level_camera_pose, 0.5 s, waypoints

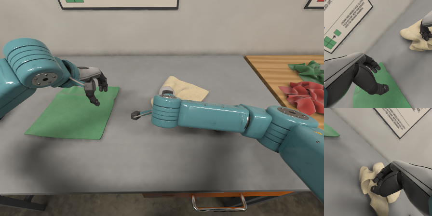R 14 408 368, 4 96 28, 12 -28 95, 12, tips 16 34 125, 21 60 126, 4 61 126. L -212 328 348, 0 100 6, -8 6 -99, 50, tips 15 -14 125, 21 -79 125, 4 -79 125. Base. Head 0 49. Camera 1255, 0 75 66, 100 0 0
R504602342504596528512472595012t500500500i500500500m500500500 L447582337500600506492506401050t500500500i500500500m500500500 B500500500 E500500

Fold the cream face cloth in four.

R503601341504596527512473595023t499490500i500505500m500505500 L447582337500600506492507401050
